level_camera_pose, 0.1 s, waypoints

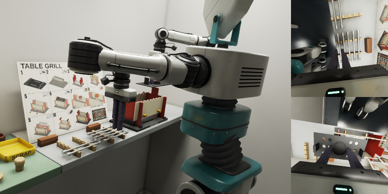R 76 181 1272, 0 100 1, -57 1 -82, 60. L -78 335 903, 0 100 0, -82 1 57, 14. Base. Camera 397, 2 21 98, 99 -12 0
R519545568500600501443501418060 L481584476500600500418501557014 B500500500

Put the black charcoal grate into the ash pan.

R506547551500600500446500416050 L480584476500600500417500556014
